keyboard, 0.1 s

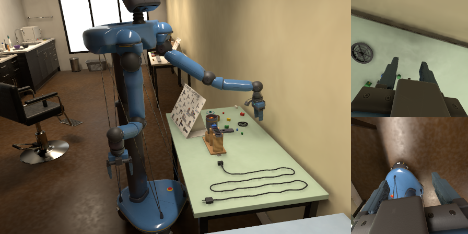R -317 797 1140, 0 100 0, -97 0 -23, 94. L 532 762 1681, 14 99 3, 21 0 -98, 48. Base. Camera 886, -2 40 92, 100 5 0

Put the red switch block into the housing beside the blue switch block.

-
